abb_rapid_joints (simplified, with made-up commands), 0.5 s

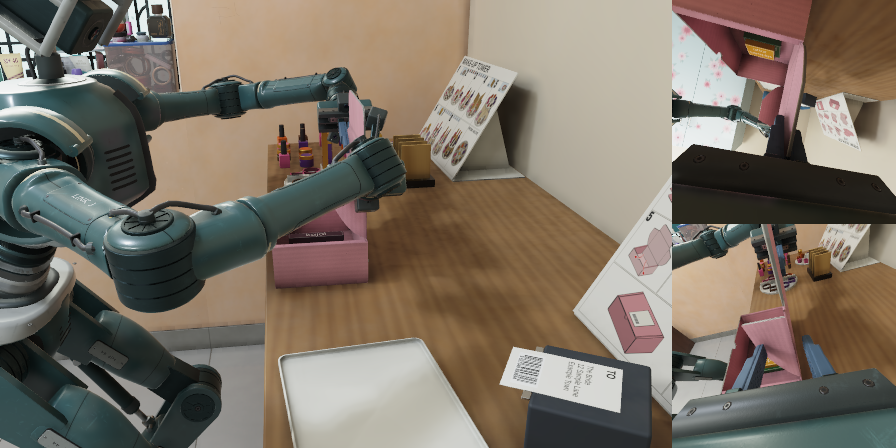R joints 83 52 -78 91 -39 60 -65, 503 -103 962, 0 90 -43, 100 0 1, 50. L joints 84 49 -76 85 142 -64 -66, 518 109 981, -1 -91 -42, 100 -1 0, 3. Torso joints 265. Base. Camera 386 -1012 1259, 8 93 -36, 99 -10 -3
T_ROB_R: MoveAbsJ [82.7,51.6,-77.6,90.5,-39.3,59.7,-65.2], v10, fine, tool0;
T_ROB_R: g_MoveTo 50.3;
T_ROB_L: MoveAbsJ [84.4,49.4,-76.5,85.1,142.2,-63.9,-65.6], v10, fine, tool0;
T_ROB_L: g_MoveTo 2.6;
Set_torso [264.6];
Set_base [0.0,0.0,0.0];

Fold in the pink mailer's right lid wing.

T_ROB_R: MoveAbsJ [83.4,46.5,-78.3,89.0,-41.4,56.7,-62.4], v80, fine, tool0;
T_ROB_R: g_MoveTo 11.6;
T_ROB_L: MoveAbsJ [84.5,49.4,-76.5,85.1,142.1,-64.0,-65.5], v10, fine, tool0;
T_ROB_L: g_MoveTo 0.0;
Set_base [-0.2,0.0,0.0];
